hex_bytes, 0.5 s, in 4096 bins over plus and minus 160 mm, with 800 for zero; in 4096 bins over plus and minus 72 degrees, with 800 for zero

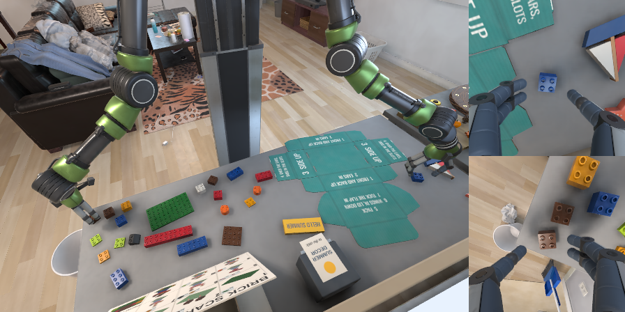R -571 686 397, 0 100 0, 79 0 -61, 64, tips 0 -41 145, 12 40 146, -12 40 146. L 658 687 523, 0 100 0, 98 0 -20, 63, tips 0 41 145, 12 -39 146, -12 -39 146. Base. Camera 735, -5 73 68, 100 6 0

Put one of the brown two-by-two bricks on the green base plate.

80980D92F800800800C088008C67FB8007508018007508018008008008008008007F1800800800800800800800800800800800800
